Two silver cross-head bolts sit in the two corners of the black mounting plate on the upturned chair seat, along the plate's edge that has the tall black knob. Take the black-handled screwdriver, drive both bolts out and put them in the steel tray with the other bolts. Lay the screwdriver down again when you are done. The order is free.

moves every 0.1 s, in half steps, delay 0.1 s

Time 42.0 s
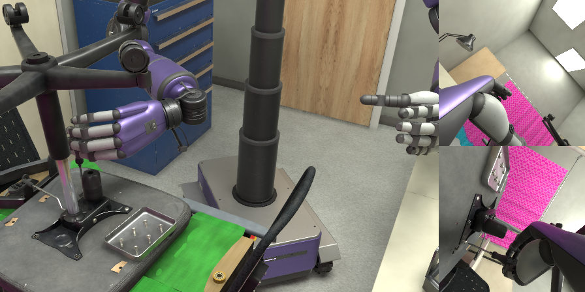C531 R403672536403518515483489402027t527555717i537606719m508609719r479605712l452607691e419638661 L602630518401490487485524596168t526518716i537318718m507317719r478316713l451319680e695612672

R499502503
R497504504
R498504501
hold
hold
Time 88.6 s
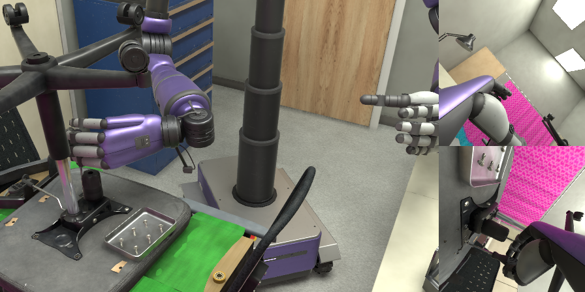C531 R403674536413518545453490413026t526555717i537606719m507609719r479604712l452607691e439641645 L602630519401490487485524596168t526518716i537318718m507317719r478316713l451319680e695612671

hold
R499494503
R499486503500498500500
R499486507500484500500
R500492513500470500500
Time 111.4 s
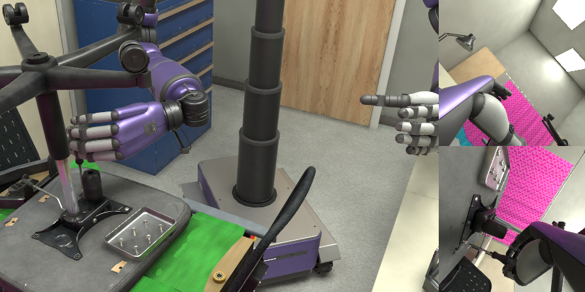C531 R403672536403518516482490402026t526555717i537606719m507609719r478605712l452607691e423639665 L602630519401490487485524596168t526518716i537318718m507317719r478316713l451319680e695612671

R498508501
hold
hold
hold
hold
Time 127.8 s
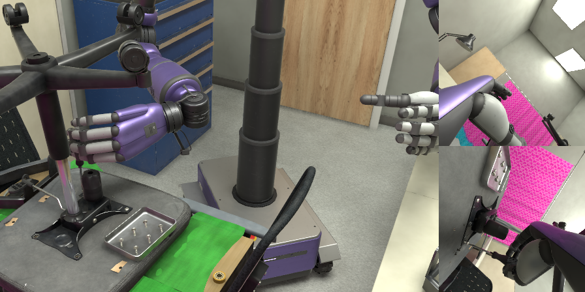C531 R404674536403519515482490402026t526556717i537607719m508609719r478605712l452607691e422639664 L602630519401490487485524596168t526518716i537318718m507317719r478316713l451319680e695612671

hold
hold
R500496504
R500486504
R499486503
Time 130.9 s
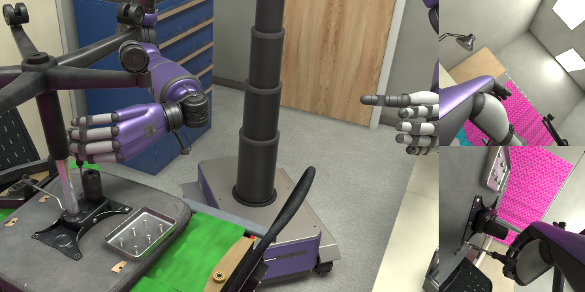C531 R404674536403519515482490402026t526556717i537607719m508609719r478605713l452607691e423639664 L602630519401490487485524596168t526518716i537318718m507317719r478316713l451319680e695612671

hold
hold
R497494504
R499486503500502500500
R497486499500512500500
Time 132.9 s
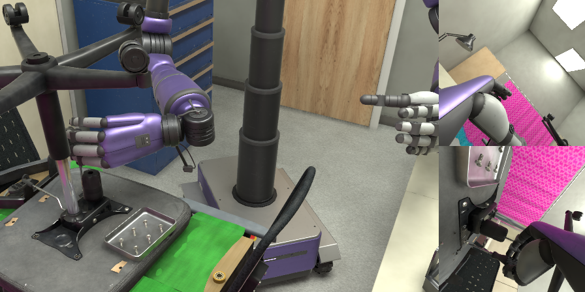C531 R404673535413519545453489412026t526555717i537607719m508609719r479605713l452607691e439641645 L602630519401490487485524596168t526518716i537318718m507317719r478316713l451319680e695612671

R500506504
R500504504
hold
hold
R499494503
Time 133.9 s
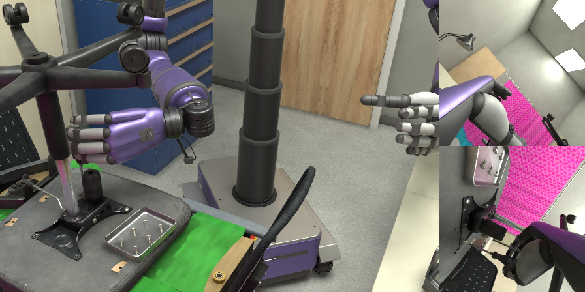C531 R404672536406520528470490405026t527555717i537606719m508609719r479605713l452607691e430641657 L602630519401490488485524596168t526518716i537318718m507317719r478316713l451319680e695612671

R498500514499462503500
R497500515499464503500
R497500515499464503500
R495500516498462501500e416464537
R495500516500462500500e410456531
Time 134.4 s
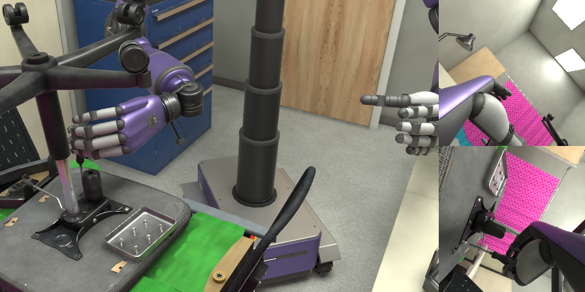C531 R404672537402519492506490401026t527556717i537607719m508609719r479605713l452607691e406632676 L602630519401490488486524596168t526518716i537318718m507317719r478316713l451319680e695612671

R494498514501464502500e411452524
R494498514499464503500
R492500515498464501500
R489500514498462501500
R489498513500462500500
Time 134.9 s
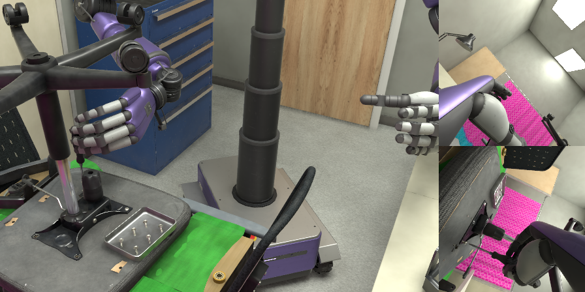C531 R404672538411519458540490409026t527556717i537607719m508609719r479605713l452607691e379613686 L602630519401490488485524596168t526518716i537318718m507317719r478316713l451319680e695612671

R489498513500464500500
R489498510498466501500
R492500506499480503500
R495500503501494502500e493496477
R496504500e510518479
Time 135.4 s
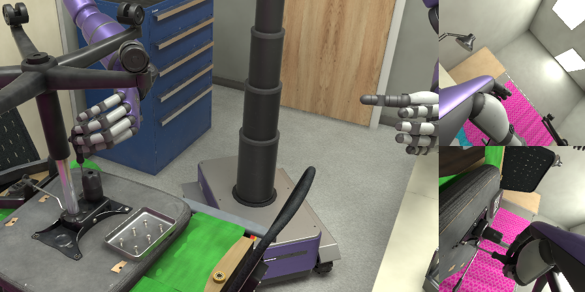C531 R403672538424519438562490422026t527555717i537606719m508609719r479605713l452607691e361596685 L602630519401490488485524596168t526518716i537318718m507317719r478316713l451319680e695612671

R498506501e516524483
hold
R499500503
hold
hold
R497502504
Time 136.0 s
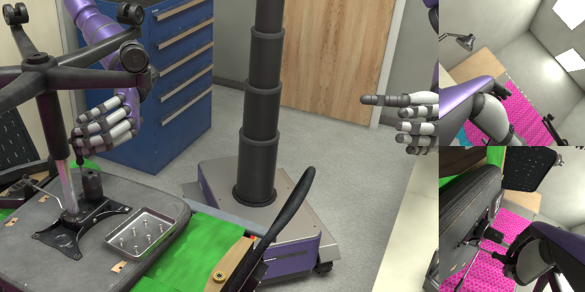C531 R403673538423519439561490421026t527555717i537607719m508609719r479605713l452607691e362597685 L602630519401490487485524596168t526518716i537318718m507317719r478316713l451319680e695612671

R496506502
R496506502
R499504503
hold
hold
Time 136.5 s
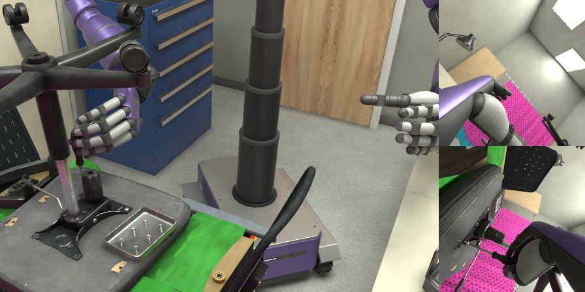C531 R403674538423519439561490421026t526555717i537606719m508609719r479605713l452607691e363597685 L602630519401490487485524596168t526518716i537318718m507317719r478316713l451319680e695612671

R497502504
R499494503
R499486503500502500500
R501486497498516501500
R503492494498530501500
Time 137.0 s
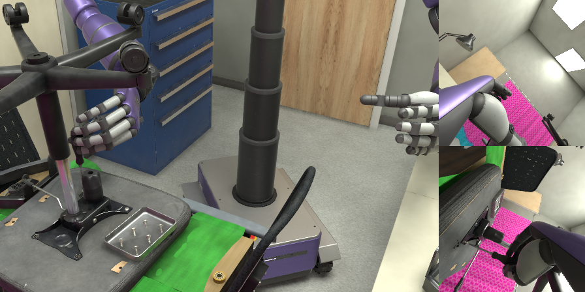C531 R402672538421519442557490419026t526555717i537606719m508609719r479605713l452607691e365599685 L602630519401490487485524596168t526518716i537318718m507317719r478316713l451319680e695612671

R509496491500536500500
R509498491500536500500
R509498491500536500500e602590463
R507498492500534500500
R506498490499534498500
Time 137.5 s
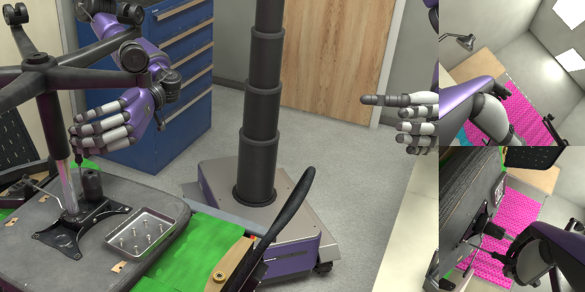C531 R403672537406518472527490404026t526555717i537606719m508609719r479605713l452607691e389622682 L602630519401490487485524596168t526518716i537318718m507317719r478316713l451319680e695612671

R504498491499534498500
R504498491500534500500
R503498489500534500500
R503498489499536498500
R501498488499536498500
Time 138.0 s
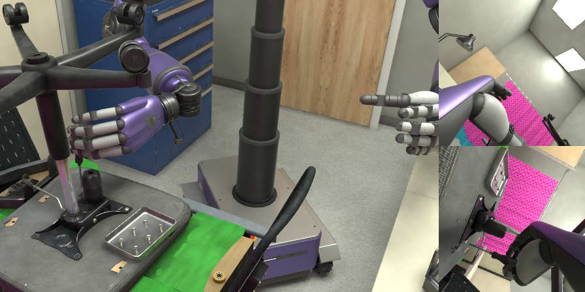C531 R403672536402518505493489401026t526555717i537606719m508609719r479605713l452607691e415636670 L602630519401490487485524596168t526518716i537318718m507317719r478316713l451319680e695612671

R502498490502534499500
R500496491502530499500
R502496495499518498500
R500498500499506498500
R500504504t502526492r500497499
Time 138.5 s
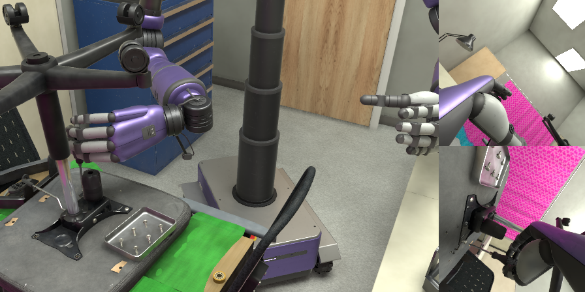C531 R404672536406518527470490405026t526555717i537606719m508609719r479605713l452607691e430641657 L602630519401490487485524596168t526518716i537318718m507317719r478316713l451319680e695612671

R499506503
R499506503
R499502503500498500500
R499498503
hold
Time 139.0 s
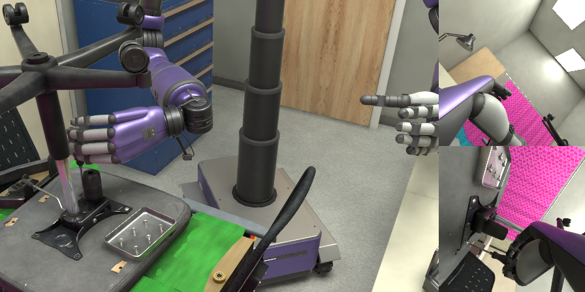C531 R404673536405519526472490405026t527555717i537606719m508609719r478604712l452607691e430641658 L602630519401490487485524596168t526518716i537318718m507317719r478316713l451319680e695612671

hold
R499504503
R501508502e509500470
hold
hold
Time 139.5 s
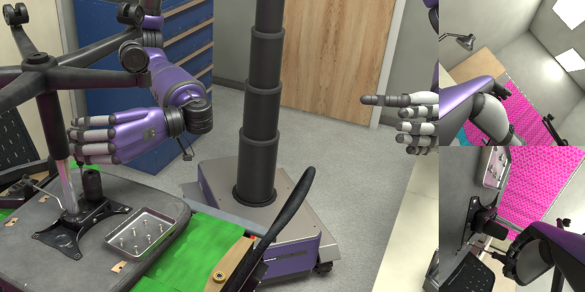C531 R404674536405518526472490405026t526555717i537606719m508609719r478604712l452607691e429640657 L602630519401490487485524596168t526518716i537318718m507317719r478316713l451319680e695612671

hold
R497492504
R497484504500498500500
R497486506500486500500
R499492512500472500500
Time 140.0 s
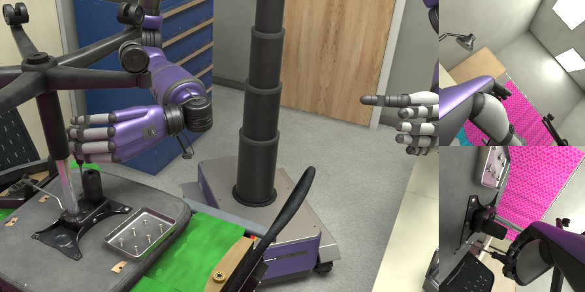C531 R404672535404519522476490403026t527555717i537606719m508609719r478604712l452607691e426640660 L602630518401490487485524596168t526518716i537318718m507317719r478316713l451319680e695612671

R499498516498466501500
R499500516498464501500
R496500513498466501500
R496500513501466502500
R494498514499466503500
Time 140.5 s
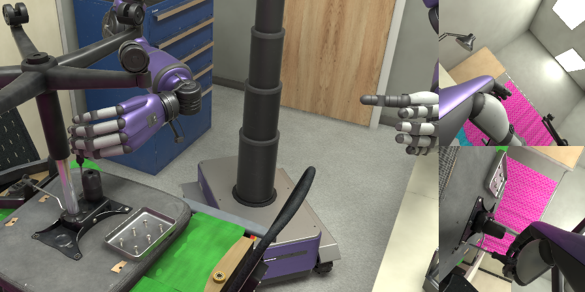C531 R404672536402519490508490401026t527555717i537606719m508609719r478604712l452607691e404631677 L602630519401490488485524596168t526518716i537318718m507317719r478316713l451319680e695612671

R494498514498466501500
R493500513500466500500e416448512
R493500513500466500500e416444503
R491500514498466501500e419440499
R490498512498466501500
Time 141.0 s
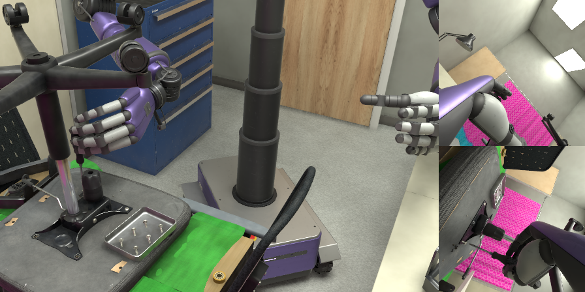C531 R404672537411519459540490409026t527555717i537606719m508609719r478604712l452607691e379614685 L602630519401490488485524596168t526518716i537318718m507317719r478316713l451319680e695612671

R490498512499468503500
R489498510501468502500
R488500511500468500500
R487498509500470500500
R490500507501482502500
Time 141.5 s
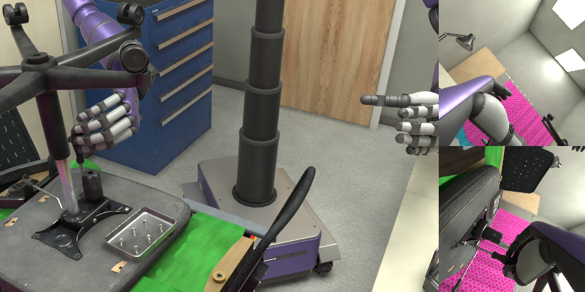C531 R403672538429520433567489426026t527555717i537606719m508609719r478604712l452607691e357591684 L602630519401490488485524596168t526518716i537318718m507317719r478316713l451319680e695612671

R495500503499494503500
R498504501
R498506501
R497504504500504500500
R497502504
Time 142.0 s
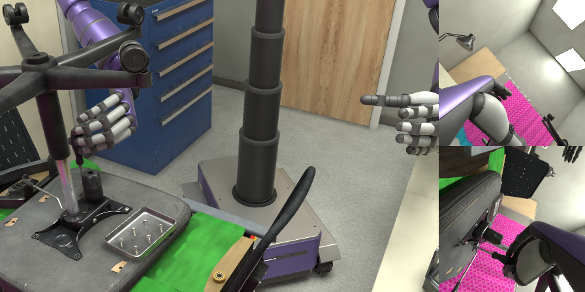C531 R403673538430519431569490428026t527555717i537606719m508609719r478604712l452607691e357590684 L602630519401490487485524596168t526518716i537318718m507317719r478316713l451319680e695612671

hold
hold
R498502501
R498506501
hold
hold
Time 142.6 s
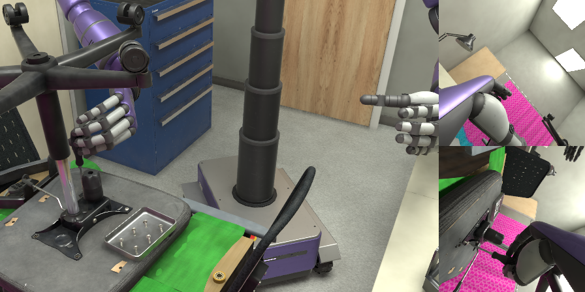C531 R403674538430519431568490428026t526555717i537606719m508609719r478604712l452607691e357591684 L602630519401490487485524596168t526518716i537318718m507317719r478316713l451319680e695612671

R499502503
hold
hold
R497496504
R497486504
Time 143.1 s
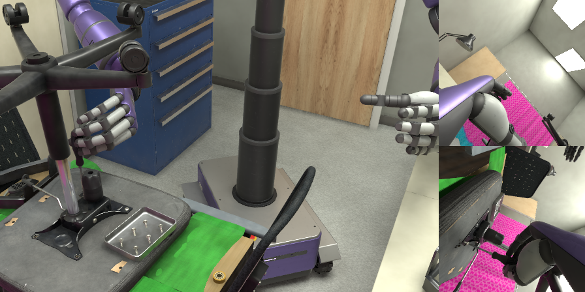C531 R403674538430519431568490428026t526555717i537606719m508609719r478604712l452607691e357590684 L602630519401490487485524596168t526518716i537318718m507317719r478316713l451319680e695612671

R499484503
R499490503e501506479
R499502503e506512481
R498508501
R499508503
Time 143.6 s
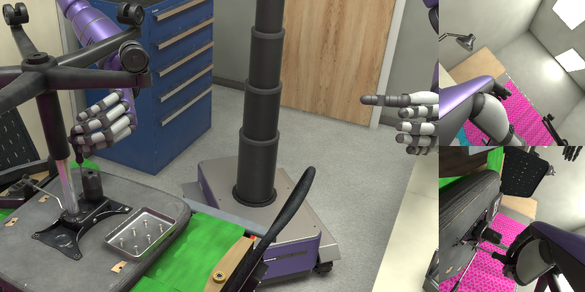C531 R403672538430519431568490428026t527555717i537606719m508609719r478604712l452607691e356589683 L602630519401490487485524596168t526518716i537318718m507317719r478316713l451319680e695612671

hold
R499498503
hold
hold
R499502503
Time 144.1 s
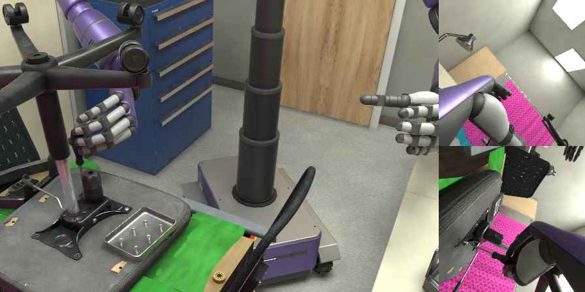C531 R403673538430519431568490428026t527555717i537606719m508609719r478604712l452607691e357590683 L602630519401490487485524596168t526518716i537318718m507317719r478316713l451319680e695612671

R497506504
R496506502
hold
hold
hold
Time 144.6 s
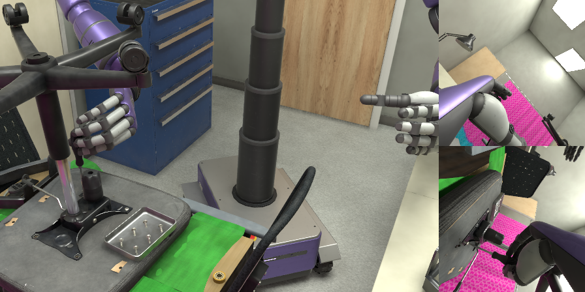C531 R403674538430519431568490428026t526555717i537606719m508609719r478604712l452607691e357590683 L602630519401490487485524596168t526518716i537318718m507317719r478316713l451319680e695612671

R499494503
R497486504500498500500m499494497r501496499
R494486505500488500500
R493492508500480500500
R495498507500484500500
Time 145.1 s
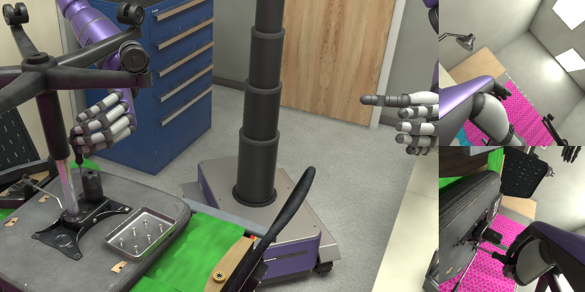C531 R402672538434519427572490432026t527555717i537606719m507609719r479603712l452607691e352582681 L602630519401490487485524596168t526518716i537318718m507317719r478316713l451319680e695612671

R496500505
R499504503
R499508503
hold
hold
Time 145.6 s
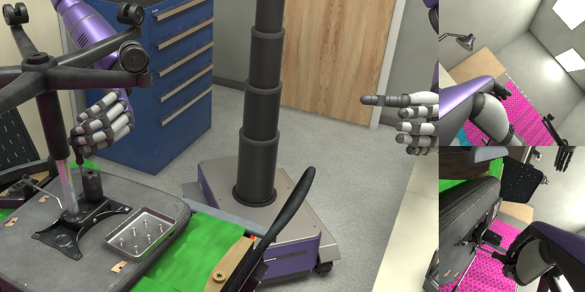C531 R402673538438519424576490435026t527555717i537606719m506609719r479603712l452607691e351582680 L602630519401490487485524596168t526518716i537318718m507317719r478316713l451319680e695612671

R499498503
hold
hold
hold
R497504504
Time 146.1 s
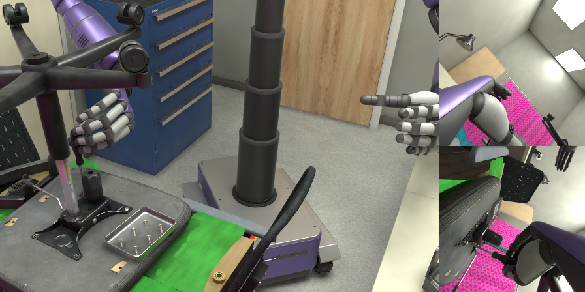C531 R402673538438519424575490435026t527555717i537606719m506609719r479603712l452607691e351582680 L602630519401490487485524596168t526518716i537318718m507317719r478316713l451319680e695612671

R497508504
hold
hold
R499502503500500500500
R499494503
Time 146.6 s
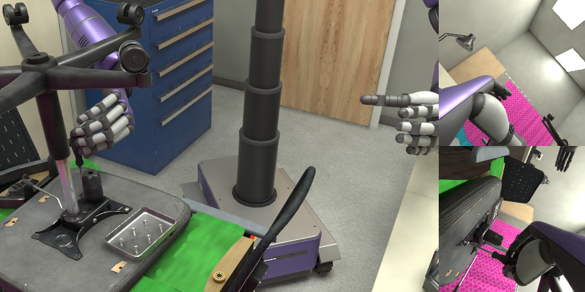C531 R402674538438519424576490435026t527555717i537606719m506609719r479604712l452607691e351582681 L602630519401490487485524596168t526518716i537318718m507317719r478316713l451319680e695612671

R499486503500502500500
R502484499500514500500
R506492495500528500500
R511498494498534501500
R511498494498534501500e585608503
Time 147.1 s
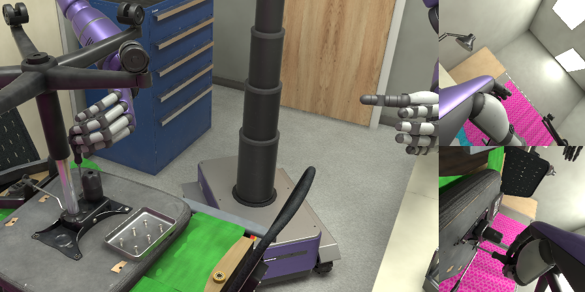C531 R402672538425518436563490423026t527555717i537606719m506609719r479603712l452607691e360594685 L602630519401490487485524596168t526518716i537318718m507317719r478316713l451319680e695612671

R511498494500534500500e586602492
R508498494499534498500t500526492m501495498
R507498492499534498500
R507498492499532498500
R507498492501532497500
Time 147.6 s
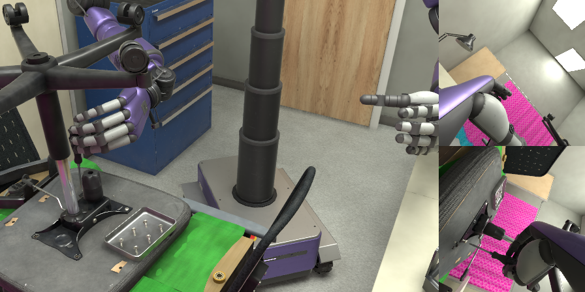C531 R403672537409518464535490407026t527555717i537606719m507609719r479603712l452607691e383617685 L602630519401490487485524596168t526518716i537318718m507317719r478316713l451319680e696612671

R505498493502534499500
R506496490500534500500
R506498490499532498500
R503498489499532498500e594550429
R500498491500534500500
